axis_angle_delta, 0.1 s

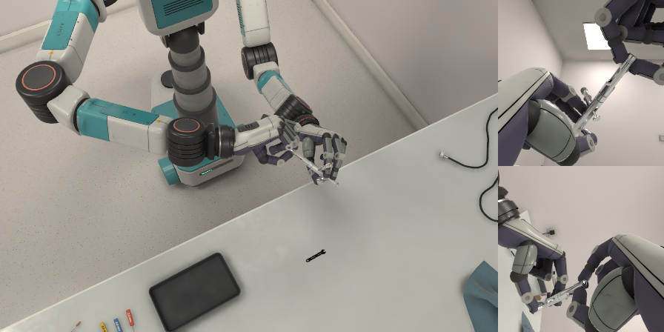R 667 7 1135, 64 52 -57, -23 83 50, 0, tips 18 37 104, 21 57 104, 7 32 71, -8 28 64, -17 31 57. L 711 51 1081, 89 -45 -12, -34 -46 -82, 21, tips 14 -29 122, 23 -65 122, 5 -66 123, -8 -29 64, -17 -31 56. Camera 1019 -266 1928, -42 20 -89, 45 89 -1

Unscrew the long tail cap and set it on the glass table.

right position: -0.1 0.2 0.1; rotation: -0.64 -0.50 0.59 20.5; thumb: 0.2 1.1 -0.6; index: 0.0 -0.9 -0.6; middle: 0.0 0.0 -0.1; ring: -0.1 0.0 -0.1; little: 0.0 0.0 0.1
left position: 0.0 0.0 0.0; rotation: 0.91 0.26 -0.32 0.1; gripper: 0.7; thumb: 0.2 -2.3 -0.9; index: 0.0 0.9 -0.2; middle: 0.0 1.2 -0.4; ring: 0.0 0.0 -0.1; little: 0.1 0.0 0.1
